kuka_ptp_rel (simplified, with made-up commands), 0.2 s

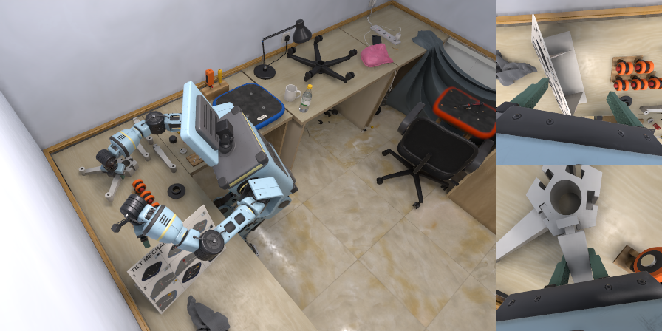R joints 119 27 -93 57 -95 93 149, 648 -276 814, -8 -15 -99, -88 48 0, 33. L joints 138 34 -76 76 98 -115 45, 571 239 1081, 0 0 -100, 0 -100 0, 110. Torso joints 334. Base. Camera 483 898 2333, -28 -53 -80, -92 38 7

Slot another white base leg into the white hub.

R: PTP_REL {A1 -0.28, A2 -0.08, A3 -0.04, A4 -0.17, A5 -0.11, A6 -0.27, A7 -0.06}
R: GRIP(0.0)
